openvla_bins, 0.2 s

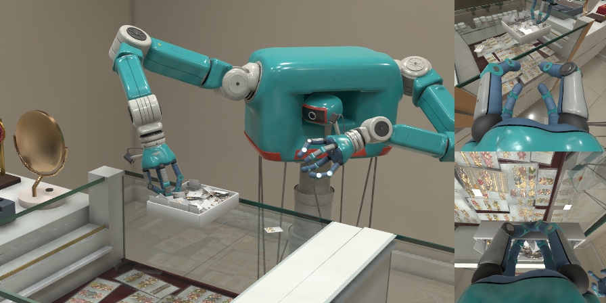R -146 107 1857, 25 96 13, 94 -27 20, 7, tips 0 -6 122, 8 0 122, 0 14 122, -13 0 122. L 205 33 1942, -87 42 -25, -48 -81 34, 44, tips 0 29 123, 29 0 124, 0 -29 123, -28 0 123. Camera 1640, 3 -95 -30

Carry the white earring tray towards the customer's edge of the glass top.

128 128 128 128 128 128 0 127 118 133 151 130 146 126 147 140 106 130 144 128 128 128 128 128 128 90 128 128 128 128 128 128 128 128 128 128 128 128
